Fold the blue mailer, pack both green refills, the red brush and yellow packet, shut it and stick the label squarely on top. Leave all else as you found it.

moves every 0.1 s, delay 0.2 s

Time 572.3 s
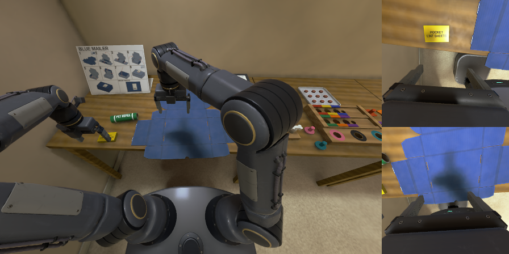C553 R483602348500600500600500500110e529537284 L398620322500600500600500500110e423533253 E500553

R501500499e500520501 Le502519496
Re499519501 L501500499e502518497
Re499516501 Le501515498
R501500499e499513501 Le500512498
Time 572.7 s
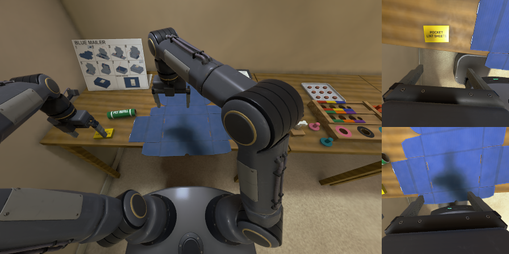C553 R483594348500600500600500500110e529537284 L398611322500600500600500500110e424533251 E500553

Re499510501
hold
hold
hold
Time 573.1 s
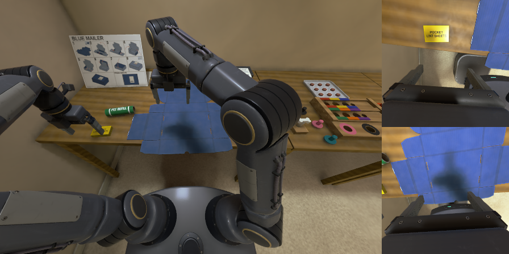C553 R483589348500600500600500500110e529538285 L398606322500600500600500500110e424533249 E500553

hold
hold
R510505505500500501460 L507503508500500500460
R520511512500500501460 L514506518500500499460
R531517519500500501460 L522508529500500499460
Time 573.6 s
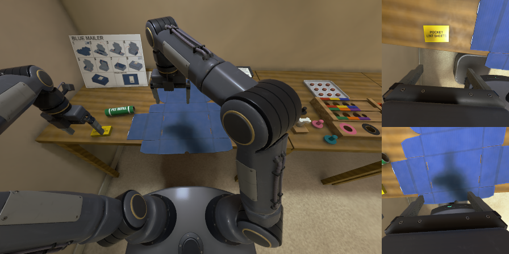C553 R484589348500600500600500500110e529539285 L398607322500600500600500500110e424534250 E500553

R536520522500499502500 L526510535500499498500
R540522524500499502460 L529511538
R540522524500499502460 L529511538501500498460
R540522524501500502471 L529511538501500498460
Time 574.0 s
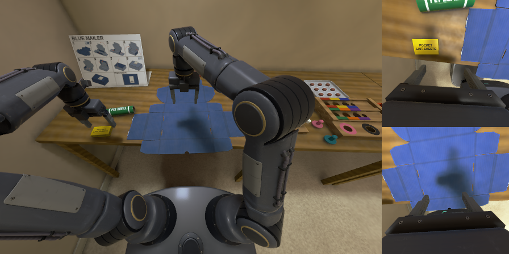C553 R497597357498600499600502501076e534538287 L407611335503600499600497501089e421535259 E500553

R539521523501500502500 L528511537501499498473e495513535
R540522524500499502500 L529512539501499498500
R539522524500499502500 L528512538
R539522525 L529511538501500498500
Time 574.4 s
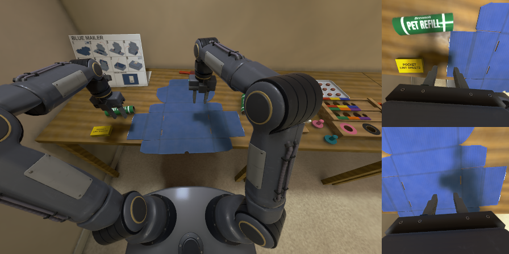C553 R514607368495600500600505502040e541539293 L419615352505600500600495502040e418538274 E500553

R540522524501500502500 L528511538
R539522524 L527511537500499498500
R539523524500499502500 L528512537500499498500
R535527522 L526517535501499498500
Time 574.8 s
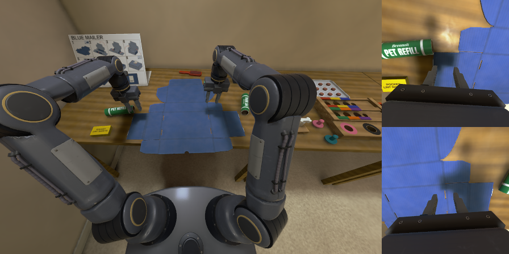C553 R531617379492600500600508502040e547544301 L431621369508600500600492502040e419545290 E500553

R530530518500500501500 L523522530
R519528511501500501500 L515523519
R507521504 L506519507
R501515499 L501516500
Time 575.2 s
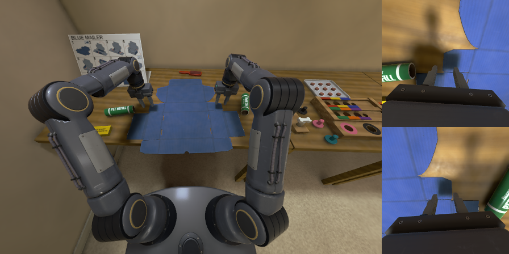C553 R545629388490599499599510503040e553552311 L442629383510600500599490504040e424554306 E500553

R499512499 L500512499
R500506499 L500506499
R500504499 L500504499500500499500
hold
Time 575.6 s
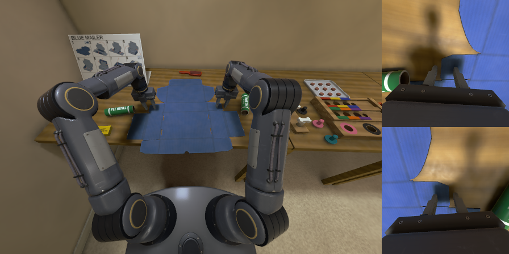C553 R546635389489599500599510504040e554554313 L443635385510600501599490504040e425556309 E500553

hold
R494502498 L507502499
R489501498 L512501498
R487501497 L513501498
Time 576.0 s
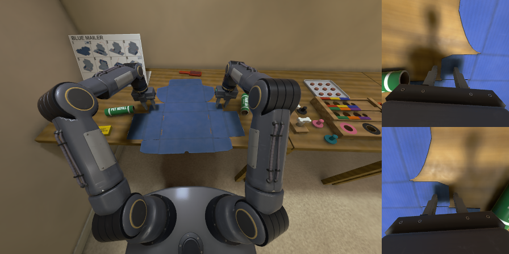C553 R546635389490600500599510504040e553554313 L443635385510600501599490504040e425557310 E500553

R491500498 L508500499
R495496498 L506496499
R494491498 L507491499
R492482498 L509482499
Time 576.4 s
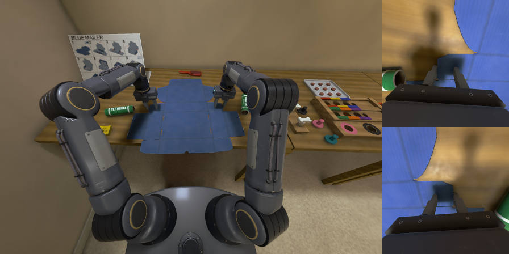C553 R543635388491600500600509503041e552554313 L445635385509600500599491504041e426556310 E500553

R489475498 L512475499
R482470498500500505500 L518470499500501495500
R476470498499499509500 L524469499500501492500
R469473498499499514500 L532472500501500486500
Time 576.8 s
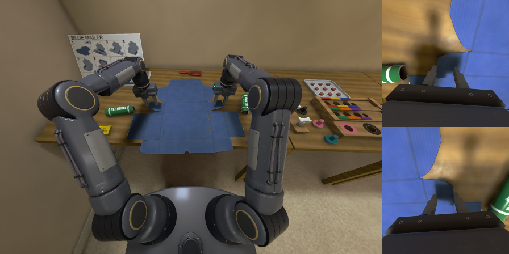C553 R542627388491600500600509503041e552552311 L447627385509600500599491504041e427555308 E500553

R463477498499500518500e503500500 L537477500501500481500
R459485497499500520500e504501501 L540486500500501480500
R458494497499499520500e506503502 L541494500500501480500
R460505497499499518500e504505504 L542505500500501482500
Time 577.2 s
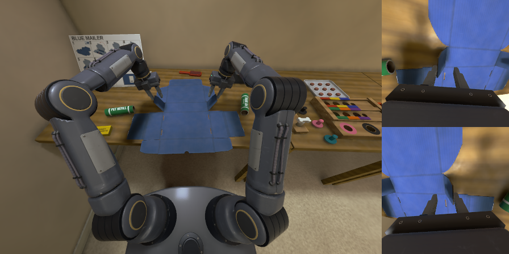C553 R530614388472596500596528503040e553551311 L458614386528596502596472504040e427554308 E500553

R461514498499500514500e500505505 L539514500500501486500
R468525498499500508500e495505506 L532525500500500492500
R475533498e492506507 L525533500
R480530498500500500500 L520531500500500500500
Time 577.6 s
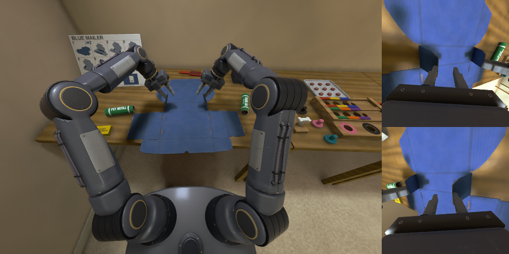C553 R513613388451587499587549504039e554552311 L476613386549587502587451503039e426555309 E500553

R487524497 L514524498500501502500
R492521498500500498500 L507521498500500502500
R496515499500500498500 L504515499500500502500
R499507499 L501507499
